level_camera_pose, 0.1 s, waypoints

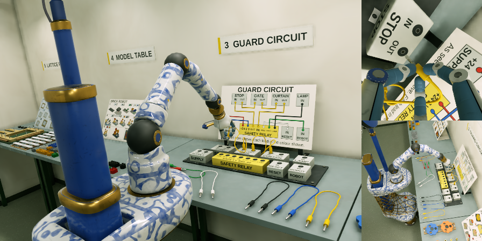R 193 468 1494, 28 83 47, 42 -55 72, 14, tips 0 -19 146, 13 4 145, -12 3 145. Base. Camera 1322, -3 24 97, 99 12 0
R548617624528583547542445572014t500500500i500500500m500500500 B500500500

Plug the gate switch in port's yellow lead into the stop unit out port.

R549621624528584547542445572000i494499497m506499497
